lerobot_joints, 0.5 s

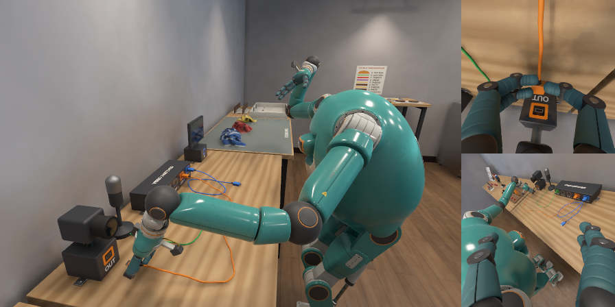R joints 52 68 58 143 -45 96 -38, 231 -211 399, 40 77 -50, 71 -60 -37, 126, tips 0 -75 146, 12 74 147, -12 74 147. L joints 46 59 4 67 -118 80 80, 598 530 32, 43 -13 -90, 5 99 -12, 11, tips 0 17 131, 12 -7 131, -12 -15 132. Torso joints 430. Base. Camera 269 982 518, 19 -92 -34, -98 -20 0
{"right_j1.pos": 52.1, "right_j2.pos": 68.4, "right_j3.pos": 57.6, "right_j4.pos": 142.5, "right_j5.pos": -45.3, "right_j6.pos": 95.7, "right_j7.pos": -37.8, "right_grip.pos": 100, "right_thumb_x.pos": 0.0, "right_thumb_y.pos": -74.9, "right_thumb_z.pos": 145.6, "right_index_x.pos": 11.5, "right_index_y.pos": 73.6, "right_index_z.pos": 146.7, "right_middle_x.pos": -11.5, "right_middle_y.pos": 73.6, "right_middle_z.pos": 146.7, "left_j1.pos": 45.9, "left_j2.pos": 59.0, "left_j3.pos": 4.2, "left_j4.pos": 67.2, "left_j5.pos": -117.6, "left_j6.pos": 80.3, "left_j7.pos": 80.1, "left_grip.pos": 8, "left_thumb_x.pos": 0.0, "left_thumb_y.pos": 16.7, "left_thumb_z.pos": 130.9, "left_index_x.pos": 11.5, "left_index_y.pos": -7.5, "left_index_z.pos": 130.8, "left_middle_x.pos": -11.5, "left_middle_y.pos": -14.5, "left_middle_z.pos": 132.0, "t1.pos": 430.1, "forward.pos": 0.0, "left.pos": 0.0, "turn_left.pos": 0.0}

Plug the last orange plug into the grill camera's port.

{"right_j1.pos": 52.1, "right_j2.pos": 68.3, "right_j3.pos": 57.5, "right_j4.pos": 142.5, "right_j5.pos": -45.3, "right_j6.pos": 95.8, "right_j7.pos": -37.8, "right_grip.pos": 100, "right_thumb_x.pos": 0.0, "right_thumb_y.pos": -74.9, "right_thumb_z.pos": 145.6, "right_index_x.pos": 11.5, "right_index_y.pos": 73.6, "right_index_z.pos": 146.8, "right_middle_x.pos": -11.5, "right_middle_y.pos": 73.6, "right_middle_z.pos": 146.8, "left_j1.pos": 48.1, "left_j2.pos": 58.4, "left_j3.pos": 3.0, "left_j4.pos": 64.4, "left_j5.pos": -118.5, "left_j6.pos": 79.3, "left_j7.pos": 79.3, "left_grip.pos": 0, "left_thumb_x.pos": 0.0, "left_thumb_y.pos": -3.3, "left_thumb_z.pos": 116.9, "left_index_x.pos": 11.5, "left_index_y.pos": 9.0, "left_index_z.pos": 120.8, "left_middle_x.pos": -11.5, "left_middle_y.pos": 3.5, "left_middle_z.pos": 122.0, "t1.pos": 430.2, "forward.pos": -0.1, "left.pos": 0.0, "turn_left.pos": 0.0}
